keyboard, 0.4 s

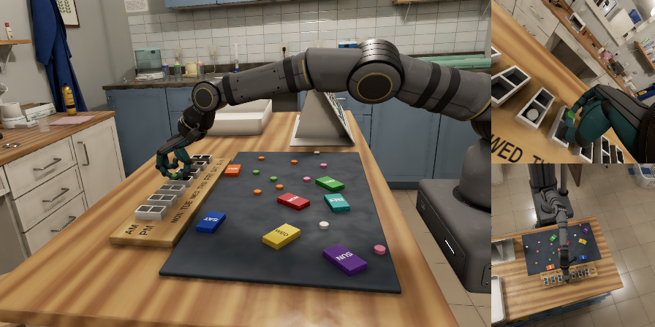R -181 302 756, 0 100 0, -94 0 34, 5, tips 15 25 90, 15 50 92, 6 37 58. Base. Camera 332, -2 34 94, 100 6 0

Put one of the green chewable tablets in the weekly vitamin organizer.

> z3 thumb 0 -4 1 index 0 5 1
